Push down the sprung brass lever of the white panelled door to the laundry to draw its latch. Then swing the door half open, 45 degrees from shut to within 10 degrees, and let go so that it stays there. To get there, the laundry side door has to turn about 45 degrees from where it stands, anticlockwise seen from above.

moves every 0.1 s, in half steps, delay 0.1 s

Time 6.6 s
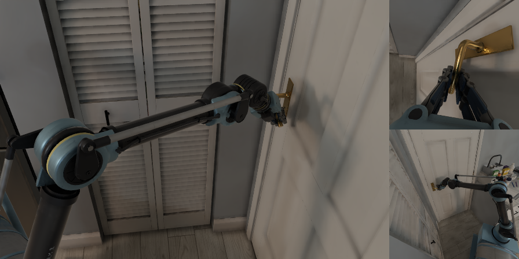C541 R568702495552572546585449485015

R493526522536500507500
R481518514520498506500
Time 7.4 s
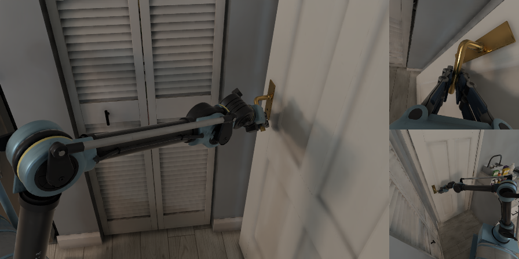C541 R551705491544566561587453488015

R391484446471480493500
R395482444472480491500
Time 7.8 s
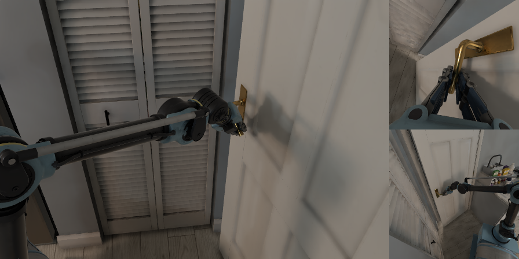C541 R530701480541575552584446511015

R401480436473480489500
R403480433476480489500
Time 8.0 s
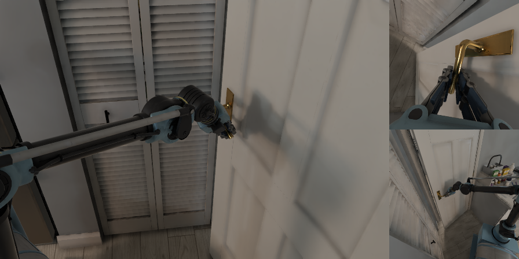C541 R520699473541578548580444523015

R406480432476480489500
R408480429481480489500
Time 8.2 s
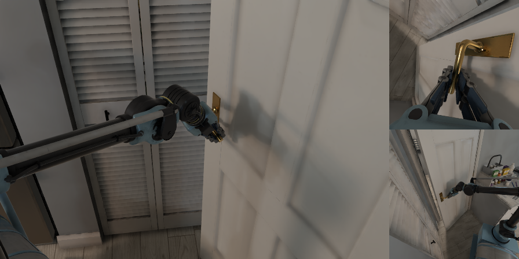C541 R511697466541580544575443534015

R411482428482482491500
R412486424487482491500
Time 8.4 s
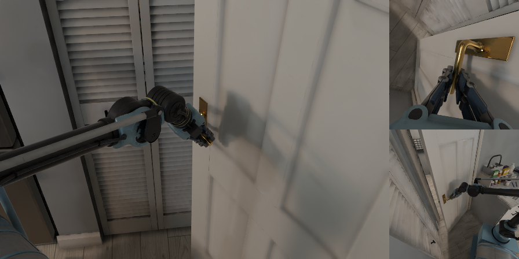C541 R502695459542581541569442544015

R415490421492482494500
R418492418495482497500
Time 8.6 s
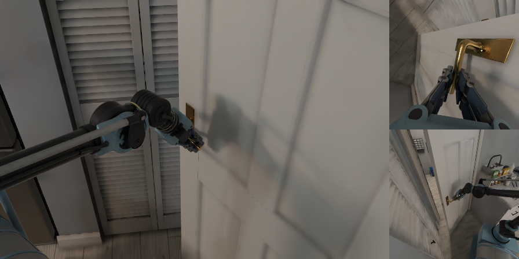C541 R494694451542581540563442551015

R422496416497484501500
R428498418499484502500
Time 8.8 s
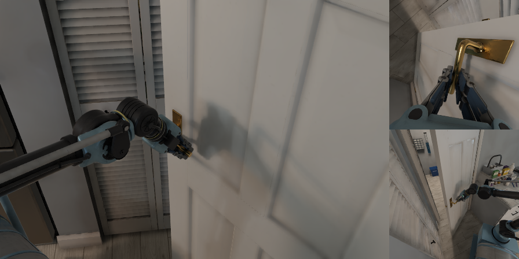C541 R486693443540582542558442557015

R438498424499486502500
R450498438499490502500
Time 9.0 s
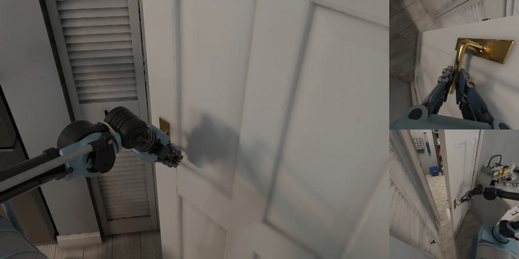C541 R479693434536582545554442561015

R461498450500494500500
R471498464500496500500
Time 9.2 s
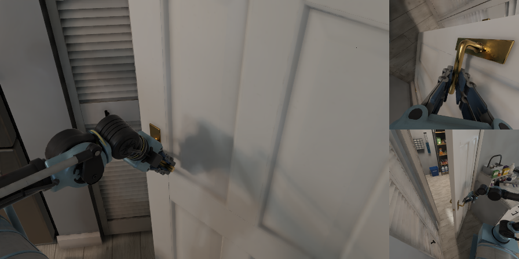C541 R474693428534582546551443564015

R480498477
R489498491499502502500
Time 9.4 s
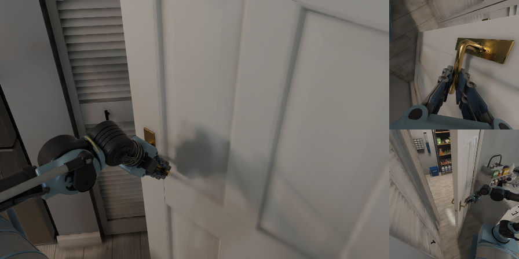C541 R472693424533582547549442565015

hold
hold
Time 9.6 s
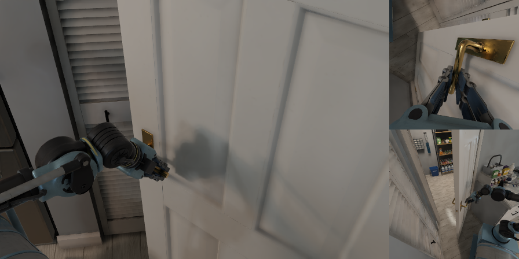C541 R471693423533582547549442565015

hold
hold
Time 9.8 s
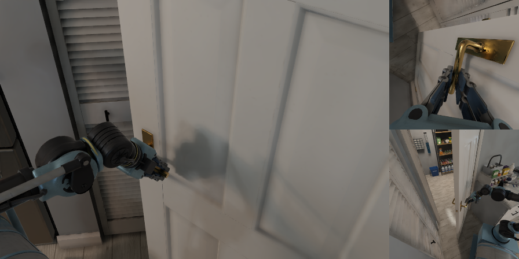C541 R471693423533582547549443565015

R496498502502504501530
hold
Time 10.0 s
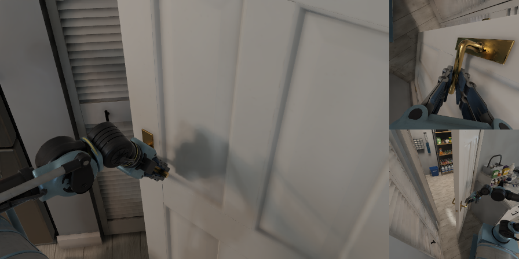C541 R471693423533582547549442565015

hold
R496498502499502502500
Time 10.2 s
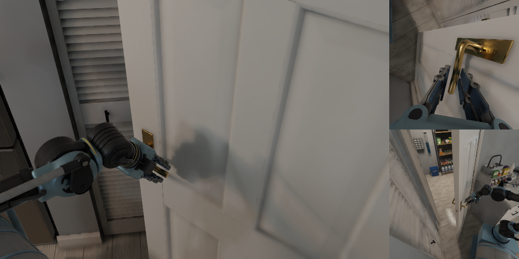C541 R471693424533581547550442564039

hold
hold
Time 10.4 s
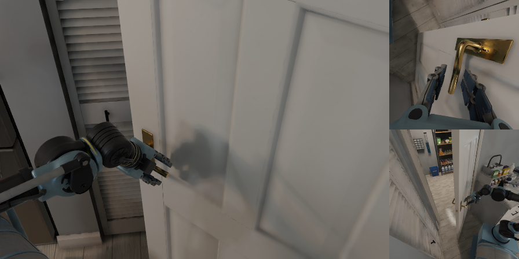C541 R471693423533582547550443564045

R495490497498500499500
R489472488498500496500
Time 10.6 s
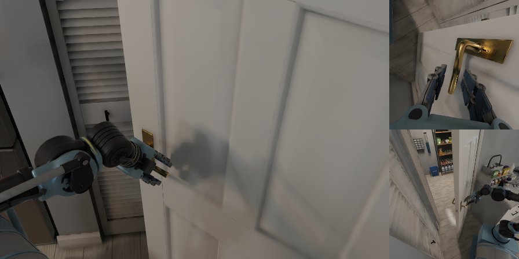C541 R471693423533582547551443564045

R480452477494500498500
R470434466491500503500
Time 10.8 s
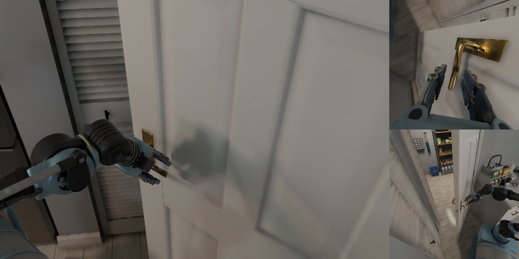C541 R470690421534582546550443565045

R465422459487500508500
R461414454485500512500
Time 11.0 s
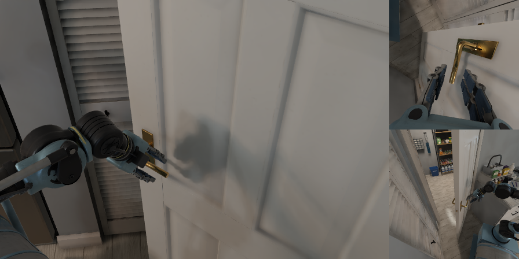C541 R467682417533584543551446567045

R461418457481500514500
R465428462481500514500
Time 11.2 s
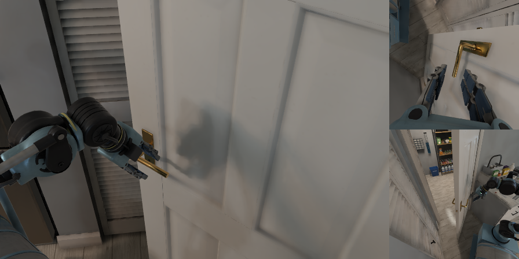C541 R463674412529588539553452570045

R476450474486500510500
R488476489
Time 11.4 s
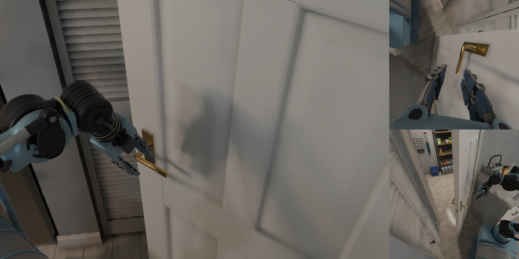C541 R460667408525591533555459573045

R496494499
hold
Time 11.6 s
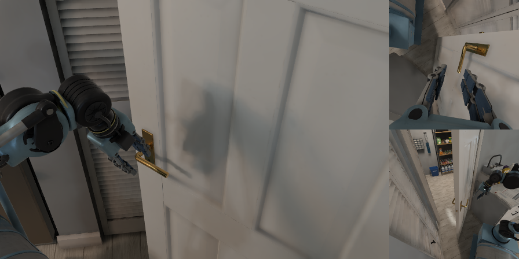C541 R459665407524592532556460573045

hold
hold
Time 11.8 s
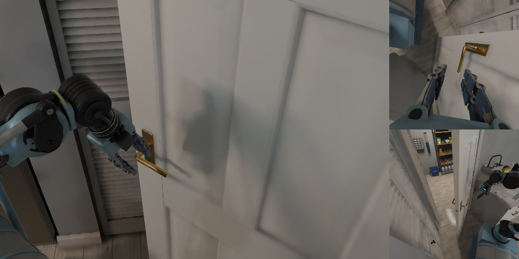C541 R459665407524592532556460573045

hold
R497500505
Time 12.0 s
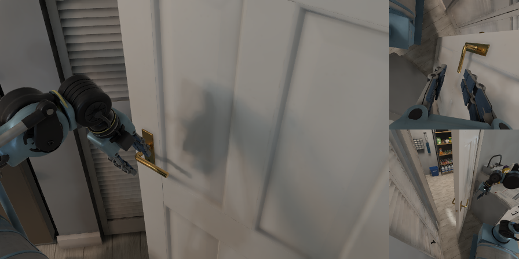C541 R459665407524592532556460573045

hold
hold
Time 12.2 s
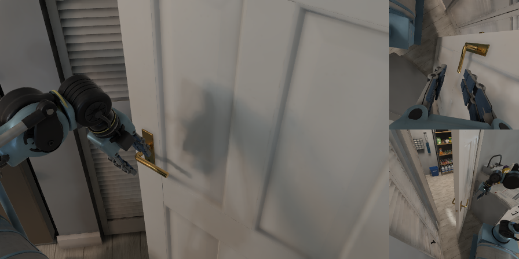C541 R459665408524592532556460573045

hold
hold
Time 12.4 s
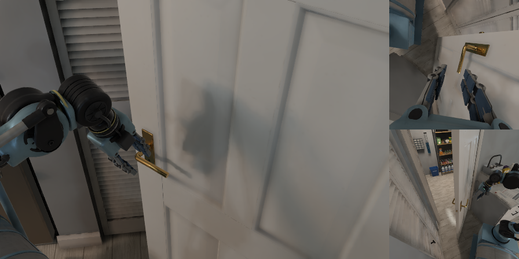C541 R459665408524592532556460573045

hold
hold
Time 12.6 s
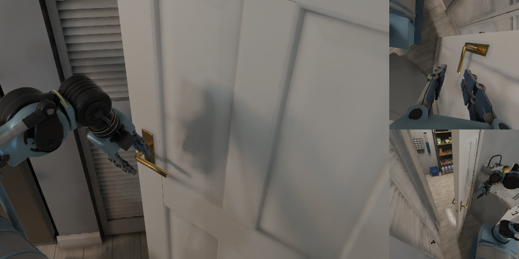C541 R459665408524592532556460573045

hold
hold
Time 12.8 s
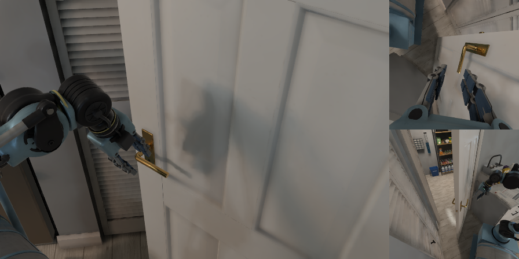C541 R459665408524592532556460573045

hold
hold
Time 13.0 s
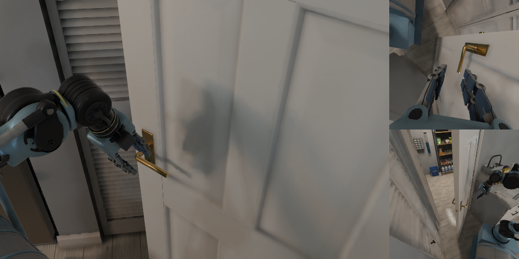C541 R459665408524592532556460573045

hold
hold
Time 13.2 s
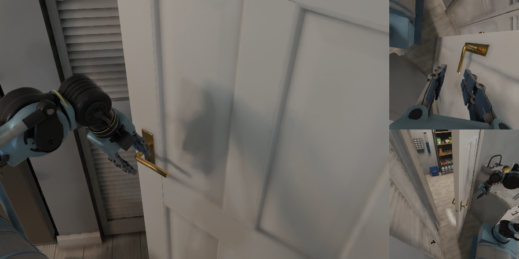C541 R459665408524592532556460573045

hold
hold
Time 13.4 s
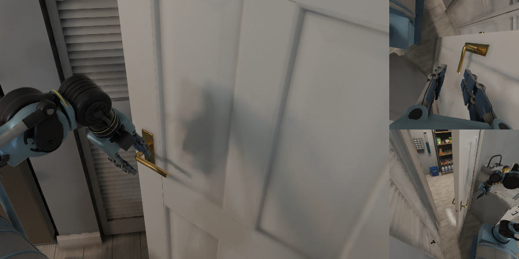C541 R459665408524592532556460573045

hold
hold
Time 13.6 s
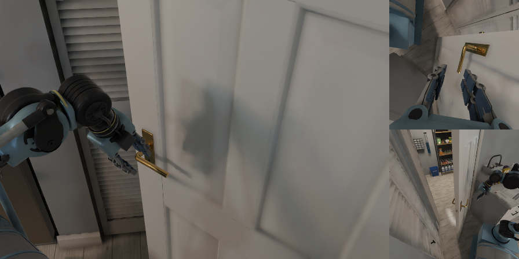C541 R459665408524592532556460573045

done
